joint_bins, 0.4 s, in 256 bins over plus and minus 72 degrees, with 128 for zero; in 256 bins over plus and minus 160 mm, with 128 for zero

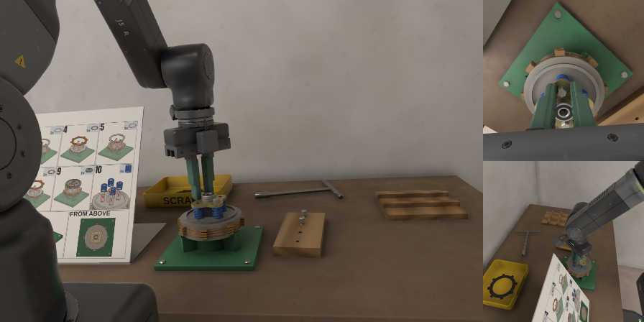R joints 6 38 104 0 39 -52, 457 -107 927, -1 1 -100, 71 -70 -1, 15. Torso joints 512. Base. Camera -218 -307 1128, 96 17 -21, 16 -98 -8

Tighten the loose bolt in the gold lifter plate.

127 127 129 128 128 129 34 128 128 128 128
